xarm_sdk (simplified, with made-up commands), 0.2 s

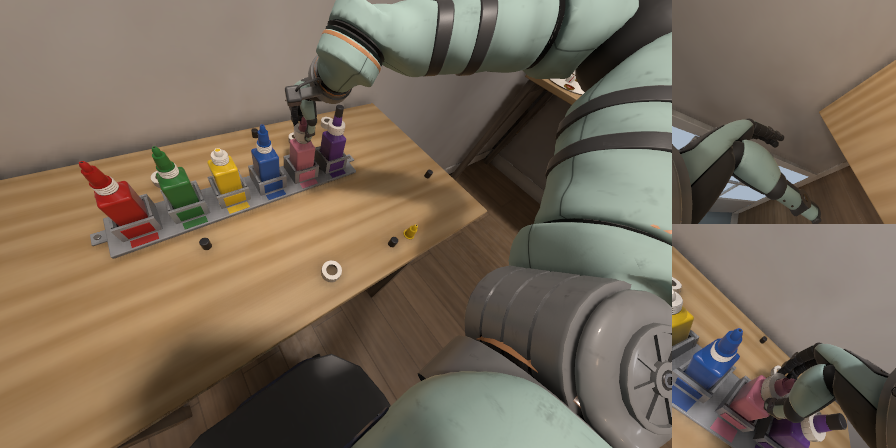R 559 -248 123, -1 0 -100, 100 -8 -1, 29, tips 12 20 104, 18 61 105, 3 61 105. L 441 388 285, 0 1 -100, -95 -30 0, 81, tips 13 10 103, 18 -89 104, 3 -90 105. Base. Camera 215 -46 406, 38 -41 -83, -53 -83 17
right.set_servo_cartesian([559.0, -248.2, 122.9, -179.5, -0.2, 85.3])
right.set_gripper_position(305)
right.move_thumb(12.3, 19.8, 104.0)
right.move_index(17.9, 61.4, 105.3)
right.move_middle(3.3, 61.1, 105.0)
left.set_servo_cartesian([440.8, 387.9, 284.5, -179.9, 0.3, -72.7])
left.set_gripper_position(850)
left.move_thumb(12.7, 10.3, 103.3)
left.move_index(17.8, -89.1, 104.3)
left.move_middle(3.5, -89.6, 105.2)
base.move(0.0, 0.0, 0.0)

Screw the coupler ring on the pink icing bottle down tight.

right.set_servo_cartesian([559.4, -247.1, 122.4, -180.0, 0.0, 58.3])
right.set_gripper_position(153)
right.move_thumb(14.6, 36.2, 99.9)
right.move_index(17.0, 48.3, 102.2)
right.move_middle(3.5, 55.3, 103.7)
left.set_servo_cartesian([441.1, 387.8, 284.6, -179.9, 0.3, -72.7])
base.move(0.0, -0.1, 0.0)
